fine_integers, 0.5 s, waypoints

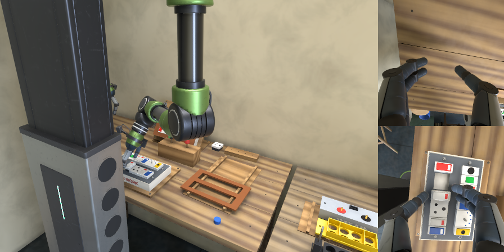R 184 84 93, 4 39 -92, 97 20 13, 49, tips 0 -34 145, 12 29 146, -12 37 147. L 471 470 124, 0 0 -100, 9 -100 0, 54, tips 0 36 146, 12 -34 147, -12 -35 147. Base. Camera -527 -574 676, 80 44 -41, 49 -87 3
18416,8446,9285,-17989,-22593,-4933,4914,0,-3356,14509,1152,2853,14552,-1152,3684,14686,47083,46978,12358,-31381,-1397,6,5371,0,3624,14574,1152,-3417,14656,-1151,-3498,14697,0,0,0

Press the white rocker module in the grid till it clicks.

21797,8921,9805,-20646,-25575,-2224,5220,0,-3461,14509,1152,3381,14651,-1152,3498,14688,47090,47006,12328,-31385,-1397,9,5353,0,3641,14564,1151,-3383,14675,-1151,-3507,14694,-14,-4,-1
